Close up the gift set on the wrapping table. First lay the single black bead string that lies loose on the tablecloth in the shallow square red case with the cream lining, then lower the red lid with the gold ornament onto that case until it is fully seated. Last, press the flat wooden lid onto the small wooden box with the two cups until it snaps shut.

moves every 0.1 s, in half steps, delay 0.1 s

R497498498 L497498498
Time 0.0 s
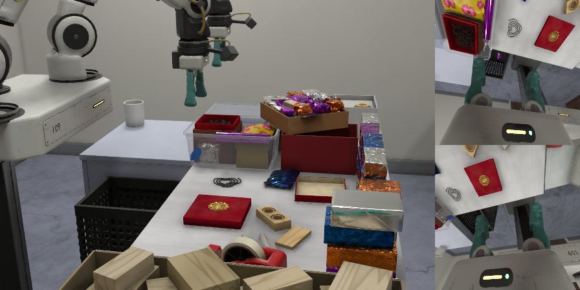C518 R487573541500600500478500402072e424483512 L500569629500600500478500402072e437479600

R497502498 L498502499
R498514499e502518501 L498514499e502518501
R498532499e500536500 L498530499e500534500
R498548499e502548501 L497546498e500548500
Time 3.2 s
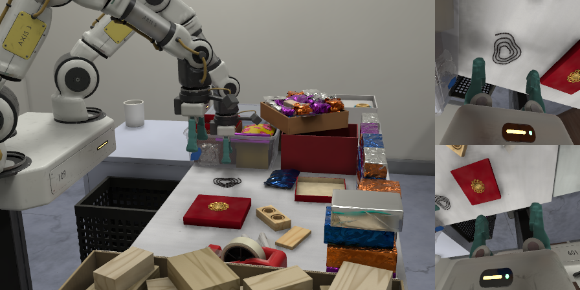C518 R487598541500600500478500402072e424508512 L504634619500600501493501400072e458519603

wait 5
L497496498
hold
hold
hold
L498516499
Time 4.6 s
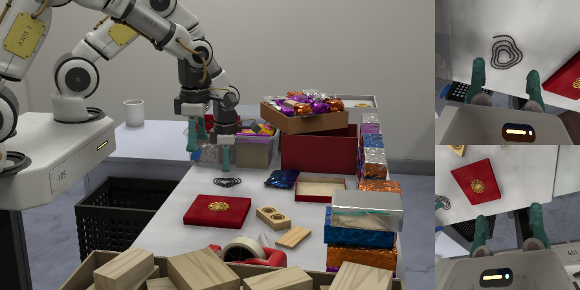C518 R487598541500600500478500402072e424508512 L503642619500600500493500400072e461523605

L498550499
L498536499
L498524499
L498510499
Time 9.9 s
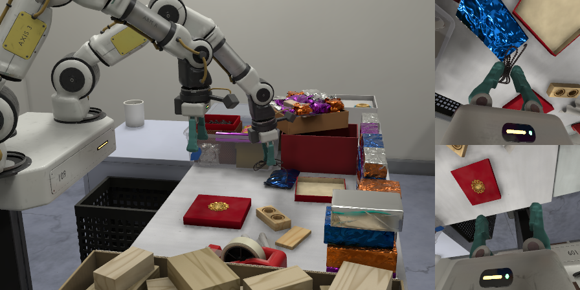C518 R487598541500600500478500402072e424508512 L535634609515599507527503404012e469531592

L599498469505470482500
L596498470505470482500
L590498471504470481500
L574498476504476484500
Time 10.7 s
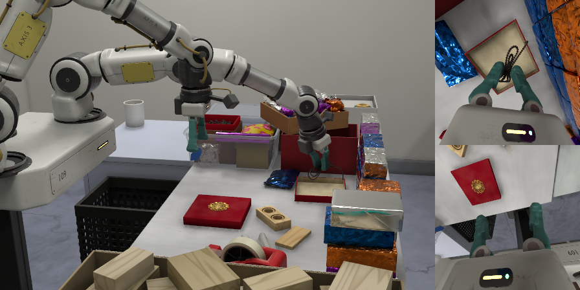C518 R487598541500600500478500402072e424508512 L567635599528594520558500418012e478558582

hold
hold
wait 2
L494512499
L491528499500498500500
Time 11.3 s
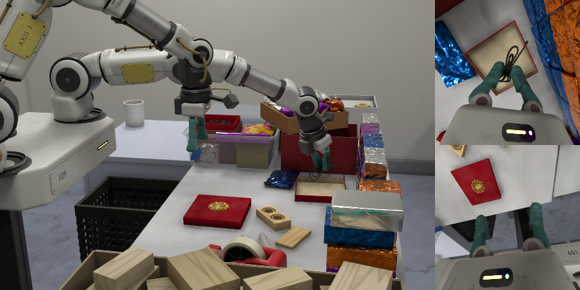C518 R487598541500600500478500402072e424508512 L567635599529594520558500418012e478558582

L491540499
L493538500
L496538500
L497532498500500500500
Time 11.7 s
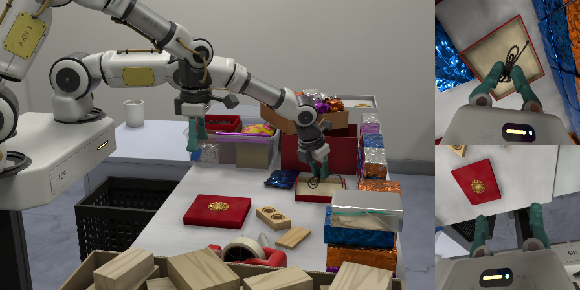C518 R487598541500600500478500402072e424508512 L566642599528594520558500419012e479563583

L497530498
L496526500500500500528
L496516500
hold
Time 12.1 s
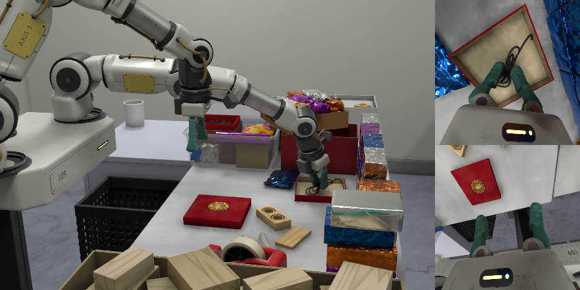C518 R487598541500600500478500402072e424508512 L566649599528594520558500419012e479569584

hold
hold
hold
hold
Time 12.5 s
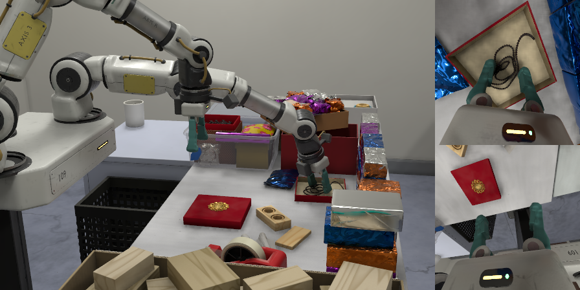C518 R487598541500600500478500402072e424508512 L566650599528594520558500419040e479570584

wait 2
L498478499
L497460498500502500500
L491450488500516500500
L483456477500530500479
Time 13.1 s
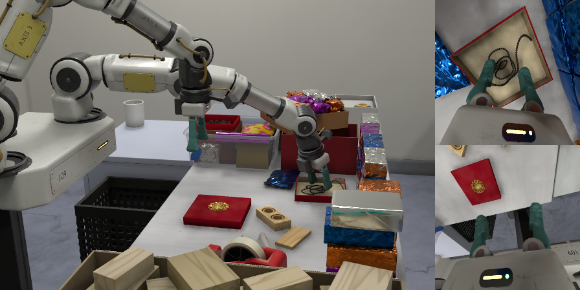C518 R487598541500600500478500402072e424508512 L566646599528594520558500418040e479566583

L479470467500546500500
L474484464502552501500
L474492462502556501500
L473494459500556500500
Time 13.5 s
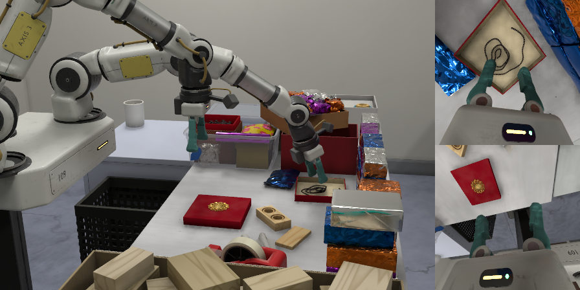C518 R487598541500600500478500402072e424508512 L563640594533594512533500406032e477552582

L474494464499554502500
L477494468499550502500
L482496476500538500500
L488496481500524500500
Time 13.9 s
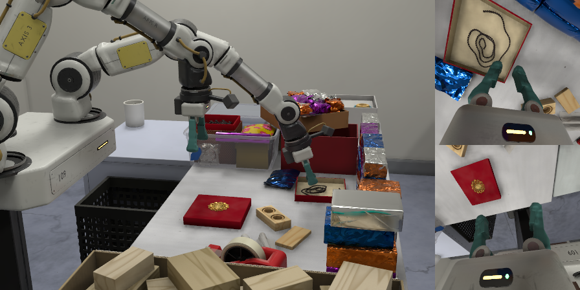C518 R487598541500600500478500402072e424508512 L558639586534594499495501400019e476545587

L492496491500512500500
hold
hold
hold
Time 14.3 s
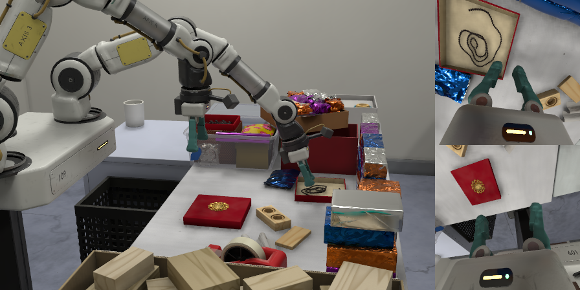C518 R487598541500600500478500402072e424508512 L557639584534594495484501401019e475543588

L498498499
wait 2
L501512498499500502500
L505528499
L507536500
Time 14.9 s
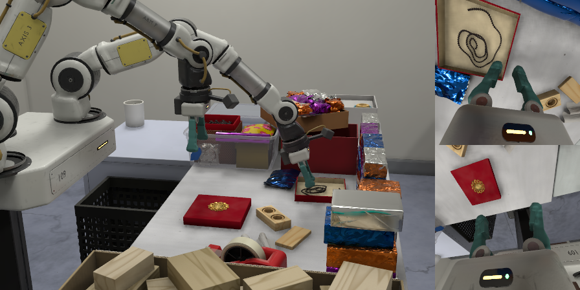C518 R487598541500600500478500402072e424508512 L557641584533594494484500401019e476544589

L508532498
L508528498
L506524497
L504514498
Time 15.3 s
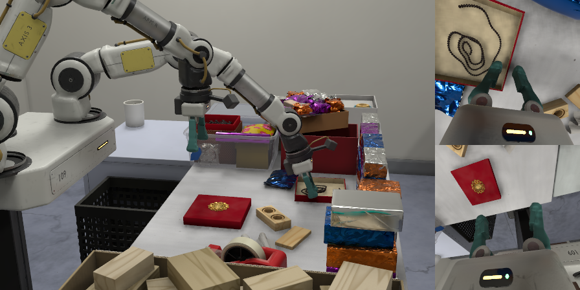C518 R487598541500600500478500402072e424508512 L559648584533594494484500401019e478552589

hold
hold
L497496498500500500481
hold
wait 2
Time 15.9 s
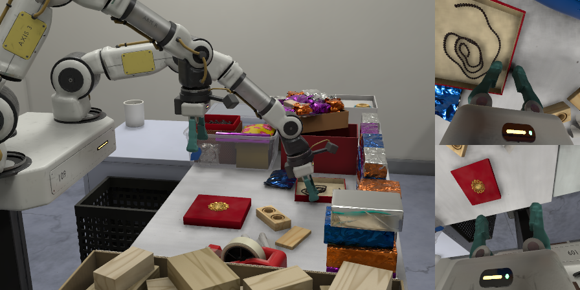C518 R487598541500600500478500402072e424508512 L560649584533594494484500401019e478554588

hold
hold
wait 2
L498478499
L497456501
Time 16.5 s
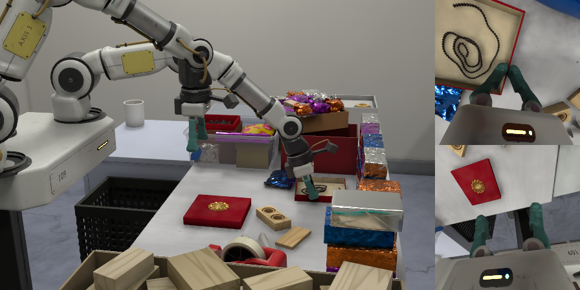C518 R487598541500600500478500402072e424508512 L560649584533594494484500401002e478554588

L490440501
L477438503500502500500
L447454509500504500500
L413476515500506500500
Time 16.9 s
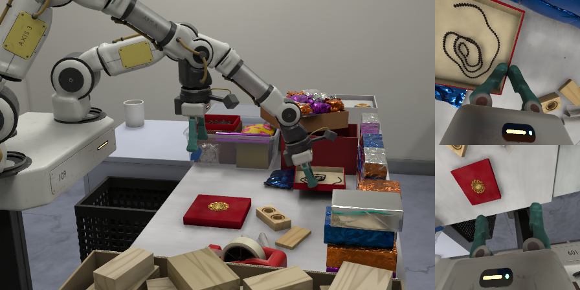C518 R487598541500600500478500402072e424508512 L558640584534594494484500401002e476545589

L395492518500508500500
L390498520500508500500
L390500520502508501500
L388500519502508501500
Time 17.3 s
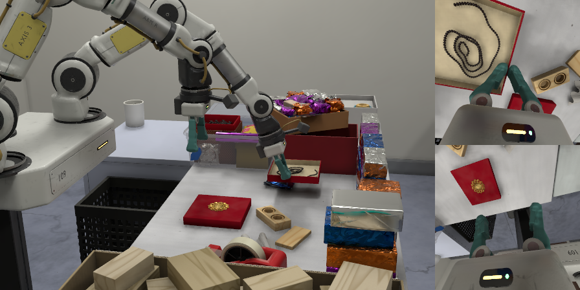C518 R487598541500600500478500402072e424508512 L539637588534594492479500402002e468530594

L390500520501508503500
L390500520499508502500
L390500520500508500500
L390500520500508500500
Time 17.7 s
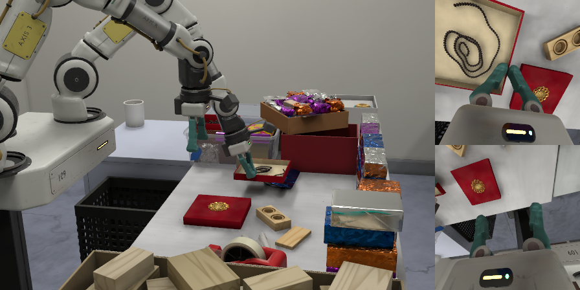C518 R487598541500600500478500402072e424508512 L517637592533594491474500404002e460520601

L388500519500508500500
L391502518499508502500
L409516517499506502500
L430532513500504500500
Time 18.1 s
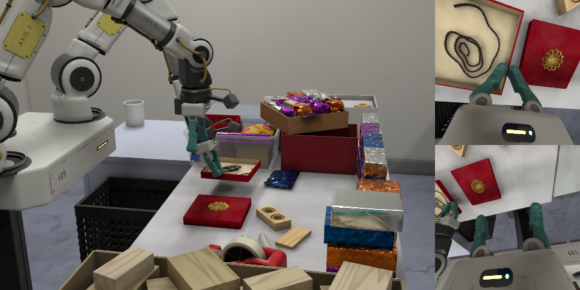C518 R487598541500600500478500402072e424508512 L495637596533594489468500405002e451515609

L460546505
L483550502502502501500
L496542500
L498528499500500500513
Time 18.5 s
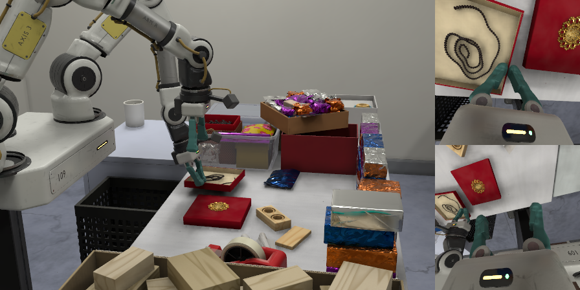C518 R487598541500600500478500402072e425508512 L486646598533594488466500406002e454521614

L498512499
L497502501
hold
hold
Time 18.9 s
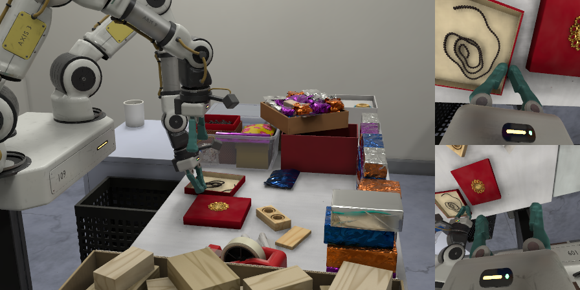C518 R487598541500600500478500402072e424508512 L486649598533594488466500406006e457524615

hold
hold
hold
R496510502501494498500 L498476499
R493526508500486496500 L499452497502498501500
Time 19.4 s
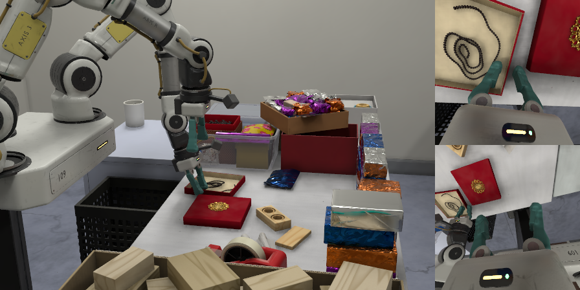C518 R487598541500600500478500402072e424508512 L486650598532594488466500406019e457524615

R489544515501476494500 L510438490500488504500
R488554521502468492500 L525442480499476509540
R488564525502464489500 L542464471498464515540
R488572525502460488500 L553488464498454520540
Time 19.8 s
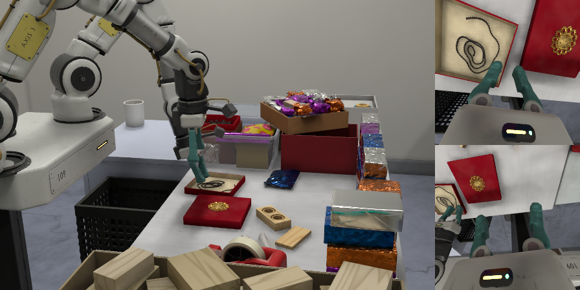C518 R486606544503600501493501400072e427510513 L488639596530595491474499403019e451515608

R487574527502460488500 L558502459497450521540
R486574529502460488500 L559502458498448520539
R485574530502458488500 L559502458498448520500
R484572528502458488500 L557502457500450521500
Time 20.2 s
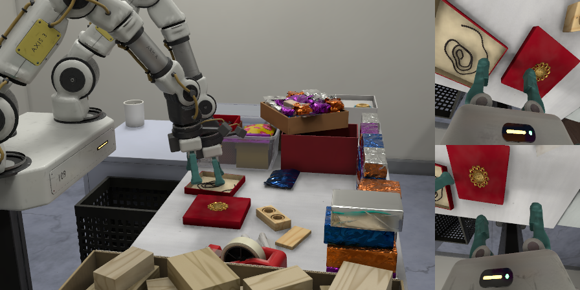C518 R484621550510599504520502402072e432514517 L500638589518598497508496400059e457516589

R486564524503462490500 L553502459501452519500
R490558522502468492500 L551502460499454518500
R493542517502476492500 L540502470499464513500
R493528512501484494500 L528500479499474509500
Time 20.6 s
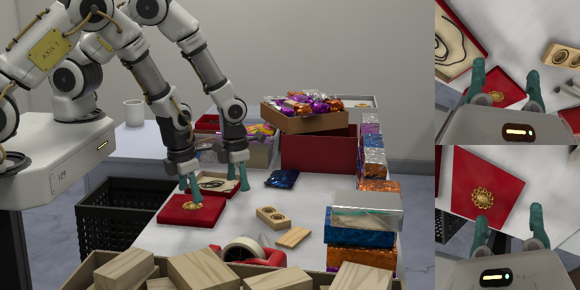C518 R481635555515598509546501411072e437521522 L511639581505600501542499409072e462524574

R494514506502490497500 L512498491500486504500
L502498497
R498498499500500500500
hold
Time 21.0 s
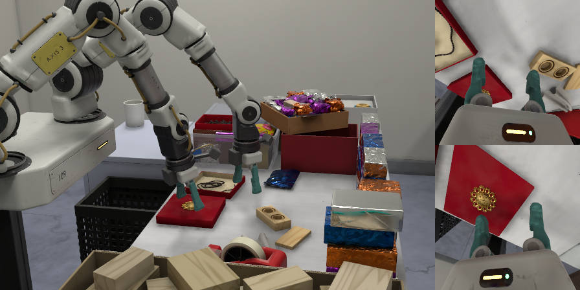C518 R481640557517598511553500415072e439523523 L515639578500600501553501415072e464528571

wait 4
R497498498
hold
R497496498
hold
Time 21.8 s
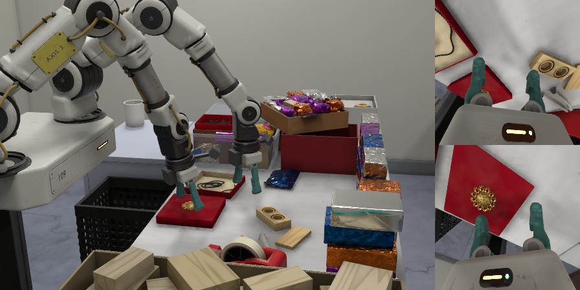C518 R481639557517598511553500415072e439523524 L515640578500600501553500415072e464528571

hold
hold
R481500501 L478498501
R460500505 L459498504
R438500508 L438498508
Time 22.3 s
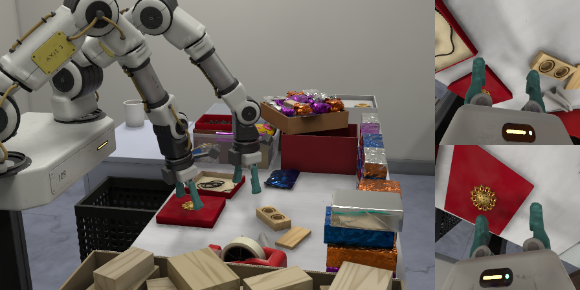C518 R480639557517598511553500415072e438522524 L514640578500600501553500415072e464527571

R427500511500502500500 L428498509500502500500
R435500509 L435498509
R452500507 L453498505
R475500504 L476498502
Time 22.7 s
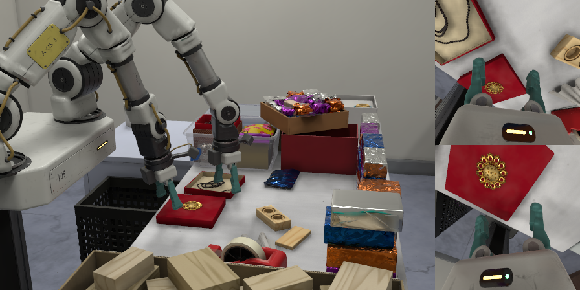C518 R467639559517598511552500415072e431519529 L501640580500600500552500415072e460521573

hold
R497498498
hold
hold
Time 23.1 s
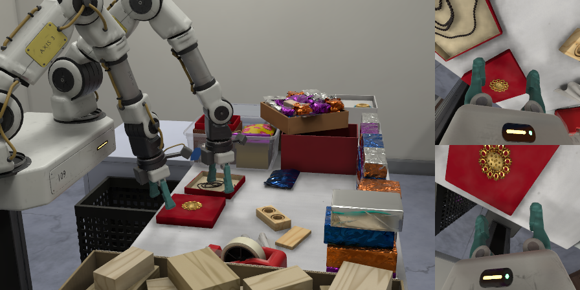C518 R464640559517598510552500415072e430518531 L499640581500600500552500415072e459520573

hold
hold
R498516499 L498516499498500499500
R498534499 L497534498
R497542501 L495542497
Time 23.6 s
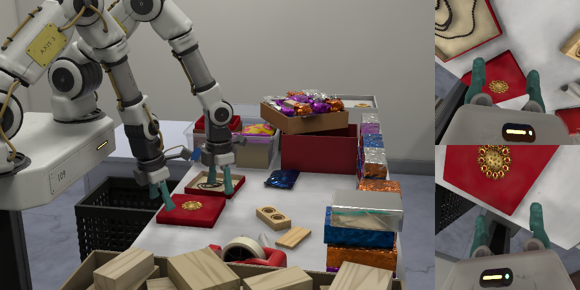C518 R464642559517598510552500415072e430519531 L498642581500600500552500415072e459521574

R500538500499500497500 L495538497
R500536500 L494534494
R502532501 L493530496
R507520504 L490520494
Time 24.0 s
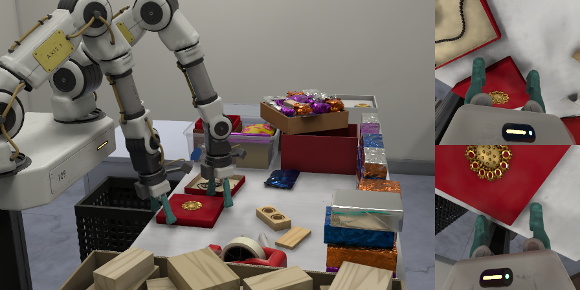C518 R464650560518598510552499415072e432525537 L498650580500600500552500415072e464526574

R510508506 L486510492
R512500507 L487500490
R509498505 L489498491
L489498491499500502500
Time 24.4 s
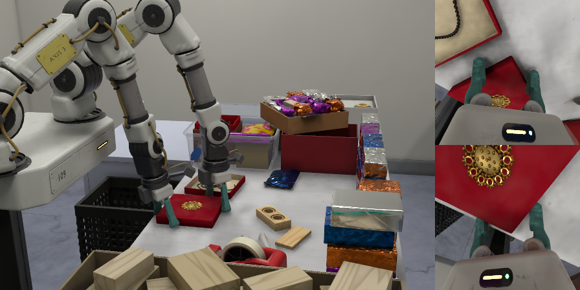C518 R466652560517598510552499415072e434528538 L496652579501600500552499414072e466528574

hold
hold
hold
R509480505 L490480494
R508460507 L490460497
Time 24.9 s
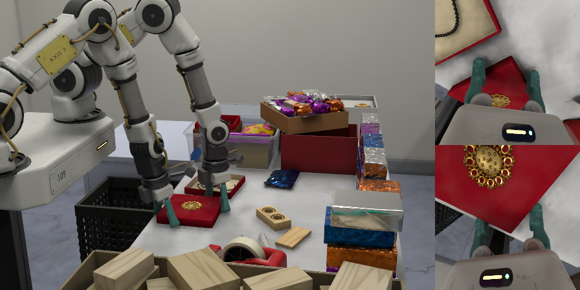C518 R466652561517598510553500415072e434528538 L496652579501600500552499414072e465528574

R508442514 L492444502
R509438524 L495442513500500500500
R518452549502504497500 L506452538501502498500
R527474578506506494500 L515470562502502497500
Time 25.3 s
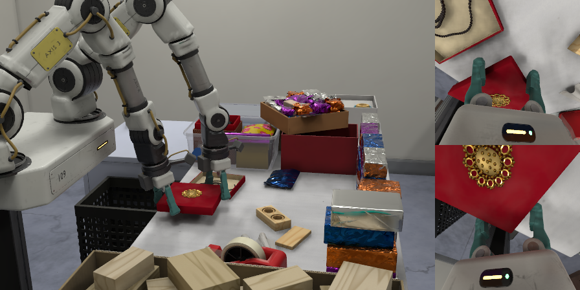C518 R466643562517598510553499415072e431522534 L496643581501600500551499414072e460521575

R532490597507508492500 L521484579503504495500
R533494604505508491500 L523492585503504495500
R531494603505506491500 L522492586504504493500
R530496600507506492500 L521492584504502493500
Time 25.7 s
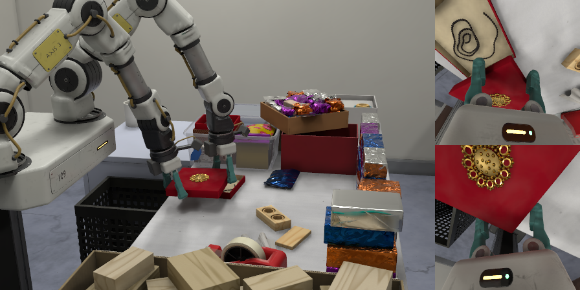C518 R471641579521597510548499412072e429526541 L502638596505600502547499412072e460519582

R530496596507506492500 L519492580504502493500
R529496590507506492500 L517494574503502495500
R524494571507504492500 L513496558502502497500
R519494552 L508498539501500498500
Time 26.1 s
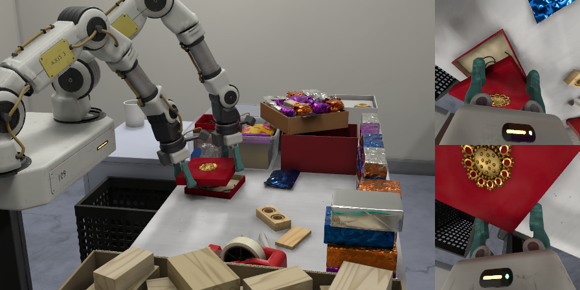C518 R476641597526596512544499410072e428535549 L508637613510599504544499410072e462521592

R512494528503502495500 L499498518501500498500
L494498503
hold
hold
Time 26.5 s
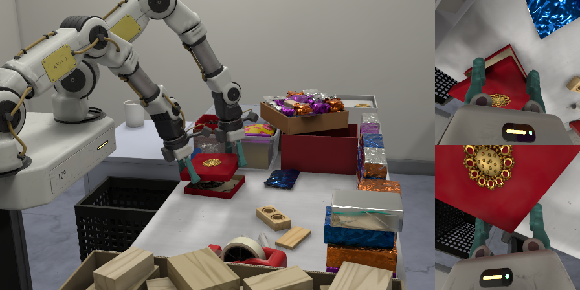C518 R478641604528595512543499410072e427539552 L510637619511599504542499409072e462522595

R505494503
L492500498
hold
hold
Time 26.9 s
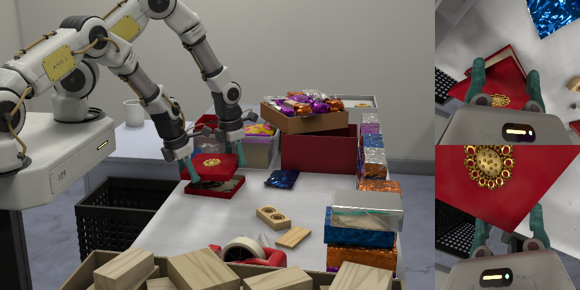C518 R478641604528595513544499410072e427539552 L510637619511599505543499409072e462522595

hold
R504508500 L493512496500498500500
R506522501504502498500 L493524496
R506530501 L493530496501498498500
R506526501502502497500 L493528496501500498500
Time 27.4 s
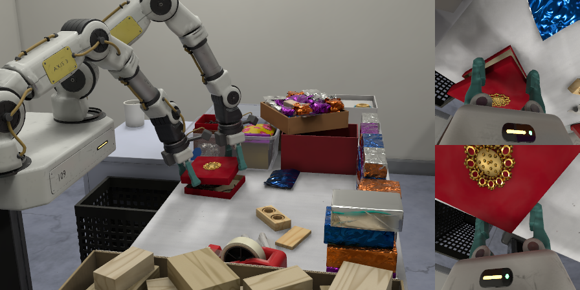C518 R479644604529595514544500410072e428540552 L510640619512599505543499410072e463523595

R503520502502502497500 L491522495
R503514502502502497500 L491516495501498498500
R503508502502502497500 L493510496
R504504500502502497500 L494506499501498498500
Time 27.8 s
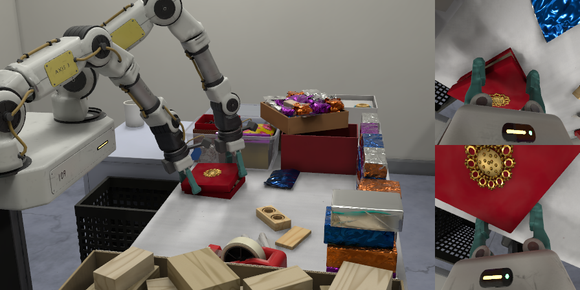C518 R479649604530594514544500410072e428544554 L510644619514599506542499409072e465526596

R503500499 L502502501
R499498497 L509498505
R500498500 L515498506
R502500501499500502500 L515500506499500502500
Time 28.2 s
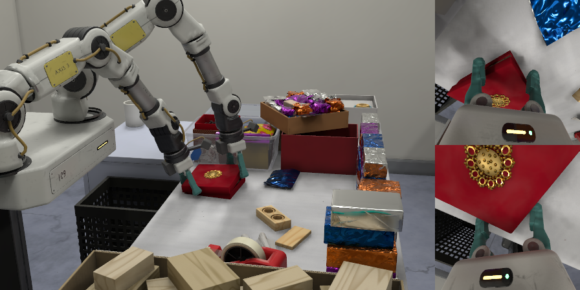C518 R479650604531594514543500410072e427545555 L511645619514599506543499410072e466527597

R507500504498500503500 L515504506498500503500
R511500504497500505500 L514508508499500506500
R513500505498500508500 L512510507498500508500
R511500504497500510500 L511514504495500509500
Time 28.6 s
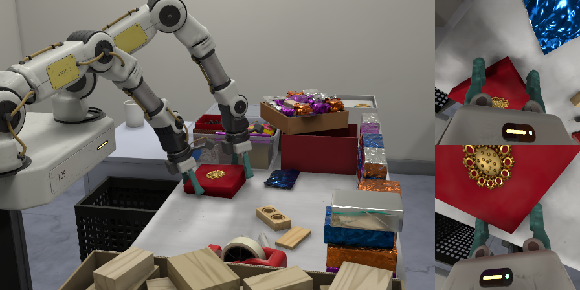C518 R481651605528595513543499410072e429547554 L514646621510599505543500410072e468530597

R511500504497500510500 L510516503495500509500
R509502505495500509500 L508518502494500510500
R507502504495500509500 L503516502494500510500e517532498
R508502502495500509500 L500514500495500509500e513526498
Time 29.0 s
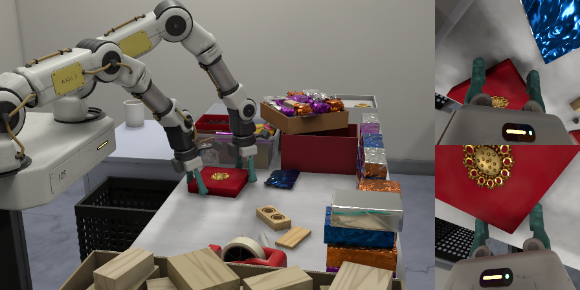C518 R483651606521597509543499410072e433551553 L517650622503600501543499410072e471536598

L495508497
R502500501 L491502495
hold
hold
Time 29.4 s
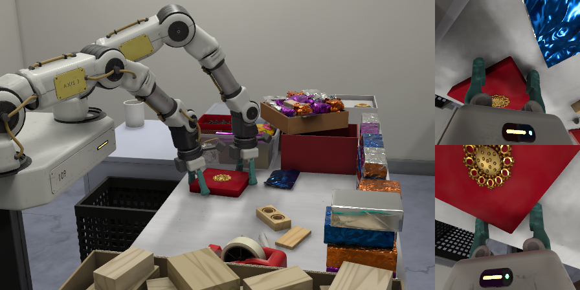C518 R484652607518598508543499410072e435555552 L517652622501600499542499409072e473539598

hold
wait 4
R504498484503498499500 L495498485500496500500
R508498466503496499500 L498498471500494500500
R511496444500492500500 L499498453500490500500
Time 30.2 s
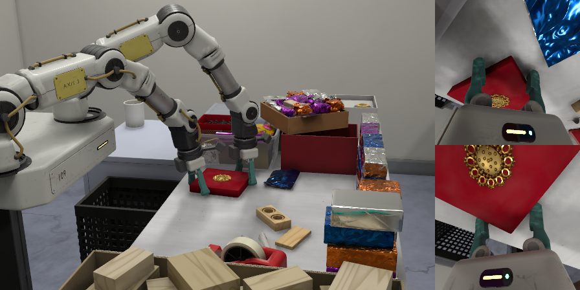C518 R484652606518598508544500410072e435554552 L516652621501600499543499410072e472538597

R514496435500492500500 L502498444502488501500
R514496432500490500500 L503498439500488500500
R513496436500490500500 L502498444499490502500
R511496449498492499500 L499496453499490502500
